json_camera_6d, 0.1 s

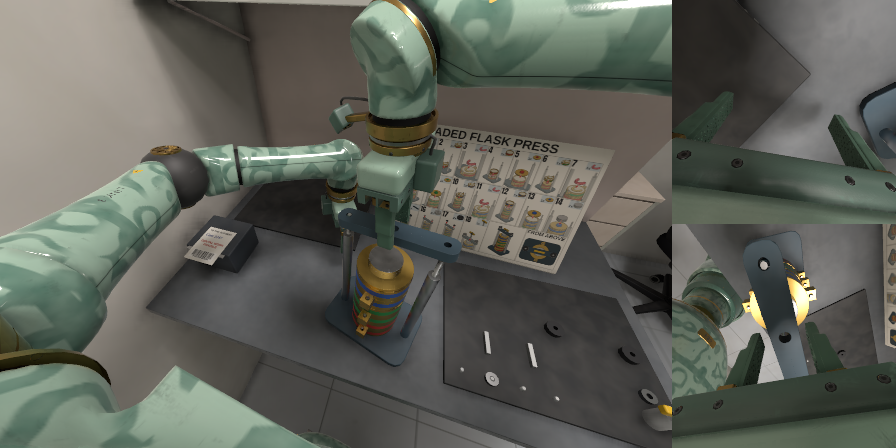R 81 3 346, 11 74 67, 53 -61 59, 48. L 10 17 646, -2 69 72, 18 71 -68, 110. Base. Camera 538, 0 -70 -72
{"right": {"position": [0.081, 0.003, 0.346], "rotation": [-0.841, -0.288, 0.458, 0.529, -0.613, 0.587], "gripper": 0.048}, "left": {"position": [0.010, 0.017, 0.646], "rotation": [0.983, -0.123, 0.139, 0.185, 0.713, -0.677], "gripper": 0.110}, "base": [0.000, 0.000, 0.000]}

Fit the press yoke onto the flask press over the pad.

{"right": {"position": [0.082, 0.008, 0.351], "rotation": [-0.841, -0.289, 0.458, 0.530, -0.613, 0.586], "gripper": 0.048}, "left": {"position": [0.010, 0.017, 0.646], "rotation": [0.983, -0.123, 0.139, 0.185, 0.713, -0.677], "gripper": 0.110}, "base": [0.000, 0.000, 0.000]}
